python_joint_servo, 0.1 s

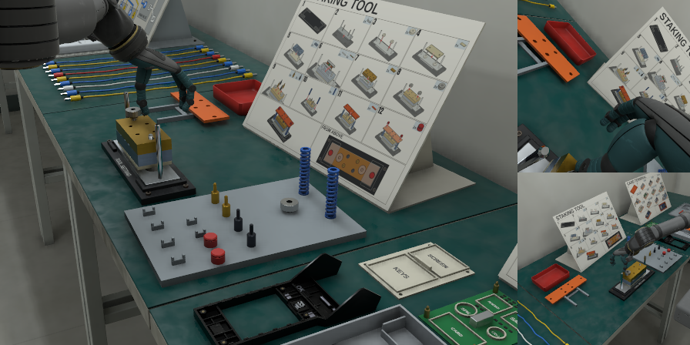R joints 55 88 85 124 -128 74 77, 486 95 91, 1 0 -100, 100 -2 1, 54, tips 17 10 105, 18 76 105, 3 77 105. Torso joints 581. Base. Camera 175 -869 434, 42 81 -42, 89 -46 1
arm.servo_j([0.959, 1.538, 1.481, 2.170, -2.231, 1.292, 1.350])
arm.gripper.move(0.054)
arm.move_thumb(0.017, 0.010, 0.105)
arm.move_index(0.018, 0.076, 0.105)
arm.move_middle(0.003, 0.077, 0.105)
torso.move(0.581)
base.move(0.000, 0.000, 0.000)

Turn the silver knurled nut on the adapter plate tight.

arm.servo_j([1.011, 1.531, 1.473, 2.238, -2.240, 1.293, 1.364])
arm.gripper.move(0.058)
arm.move_thumb(0.009, 0.005, 0.104)
